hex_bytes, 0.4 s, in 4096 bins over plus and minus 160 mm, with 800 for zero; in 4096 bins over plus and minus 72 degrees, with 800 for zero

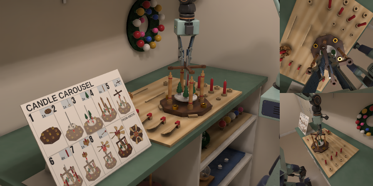R 194 437 1565, 0 100 0, 99 0 15, 13. Base. Camera 649, 0 35 94, 100 0 0

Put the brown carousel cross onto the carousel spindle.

8037FE934800800800FFF800800800
